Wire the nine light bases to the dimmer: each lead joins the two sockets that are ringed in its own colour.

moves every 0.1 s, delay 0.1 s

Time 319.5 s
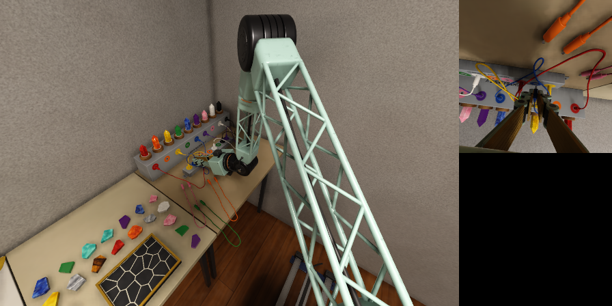C540 R451675446426542552442500418011e518523384 E498540

R498500502
hold
hold
hold
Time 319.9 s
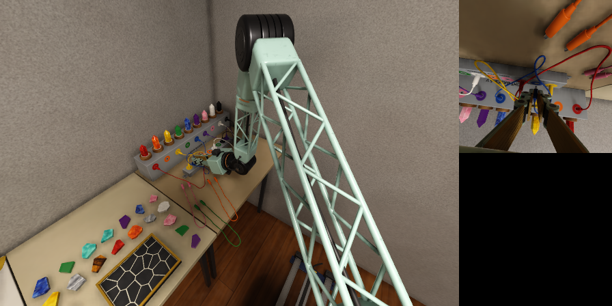C540 R450675447427542553442500419011e517522383 E498540

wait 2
R500503501
R500505501
R500507501
R500507500
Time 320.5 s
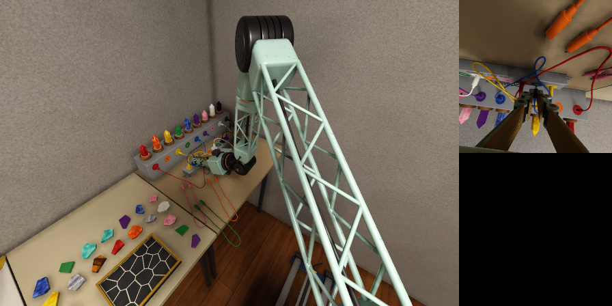C540 R450676447427543553442500419011e517523384 E498540

R500507500
R500507499
R499509499499500500500
R499511499
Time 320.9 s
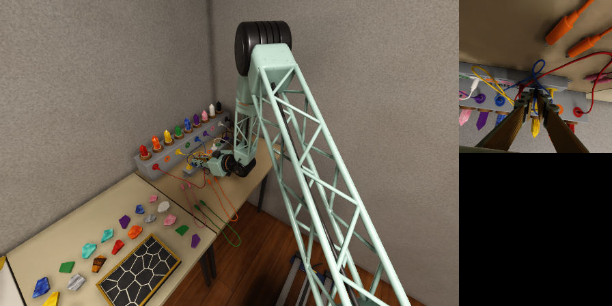C540 R450678448426541553441500419011e516526386 E498540

R499513500
R499514500
R500512499
hold
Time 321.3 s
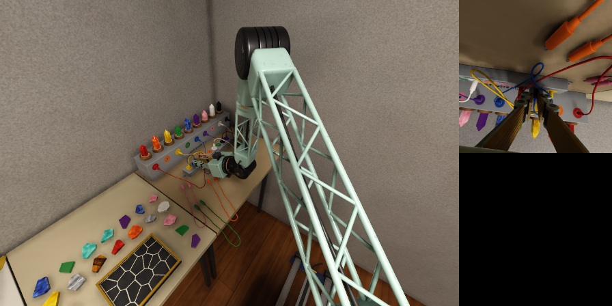C540 R450679448426540554441500419011e516529387 E498540

hold
R500506499
R500502499497500497511
R500501499
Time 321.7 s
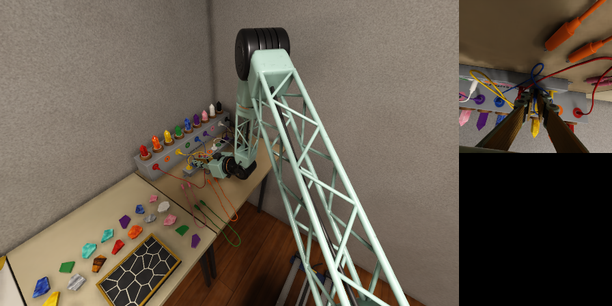C540 R450679448426540554442500419011e517529387 E498540

hold
hold
hold
R503497497
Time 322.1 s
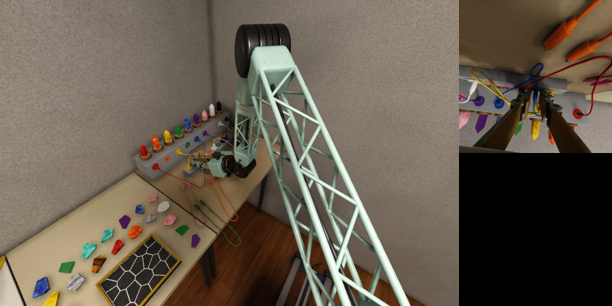C540 R450680447426542553442500419022e517527386 E498540

R509494493
R518487488
R525482484
R531475481
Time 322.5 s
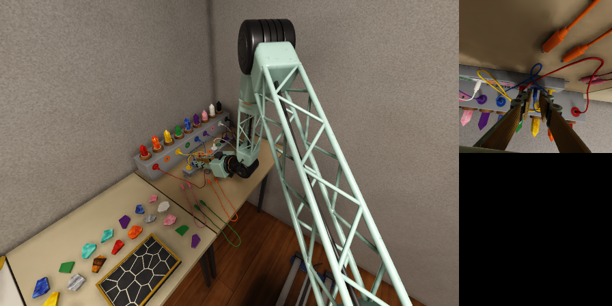C540 R453678445427542553441500419022e520524385 E498540

R534471482
R533469485
R529470489
R522476492
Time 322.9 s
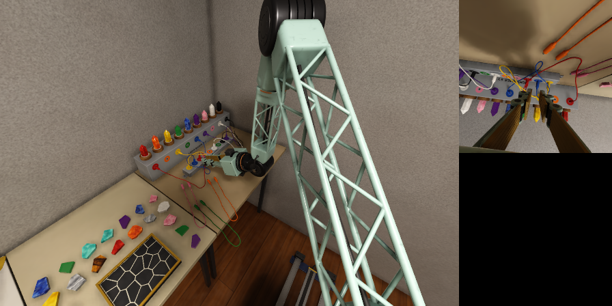C540 R467666437427542554441500419022e532511379 E498540

R515484495
R507492499
R502498500
R501499500
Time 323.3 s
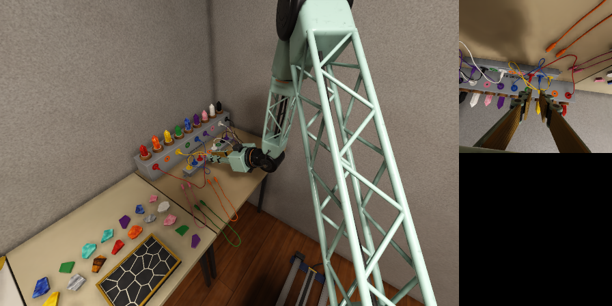C540 R476657434427543553441500419022e539504374 E498540

hold
hold
hold
hold
B494504500
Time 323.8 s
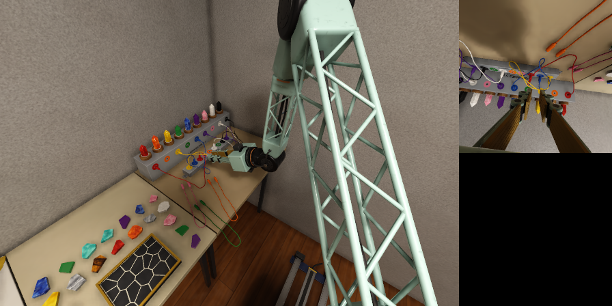C540 R476657434426542553442500419022e539504374 E498540

B485512500
B475521500
B465527500
B458533499
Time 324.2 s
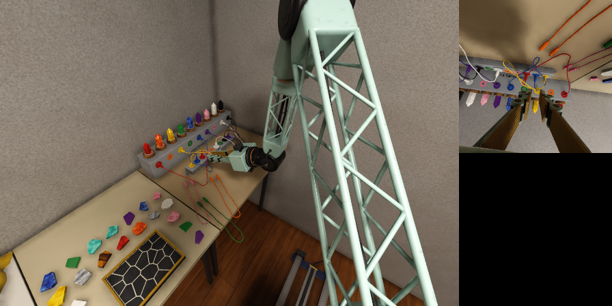C540 R476657434426542552442499419022e539504374 E498540

B454537499
B452538500
B453537500
B456534500
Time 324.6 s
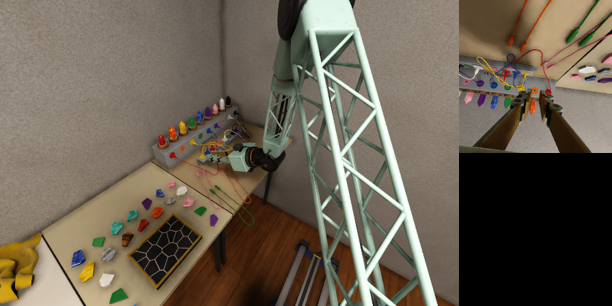C540 R476657434426542553442499419022e537504372 E498540

B462530500
B470524500
B479516500
B489508500
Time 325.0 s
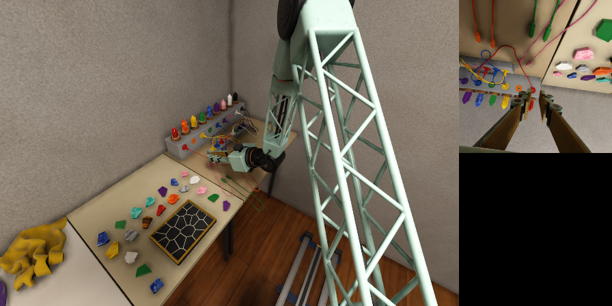C540 R476657434427542553441500419022e538504373 E498540

hold
hold
hold
hold
